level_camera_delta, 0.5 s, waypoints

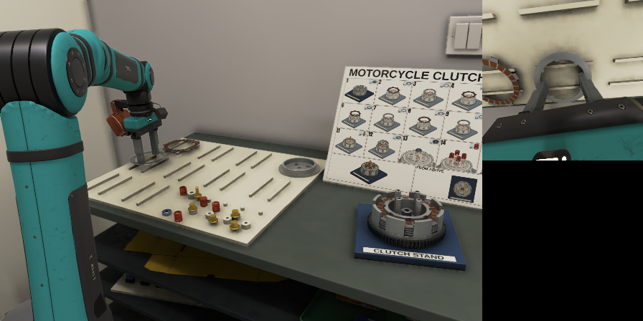R -295 413 1124, 1 100 0, -41 0 -91, 59. Camera 1312, -2 37 93, 100 6 0

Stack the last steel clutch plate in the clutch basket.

R503482498500500500503
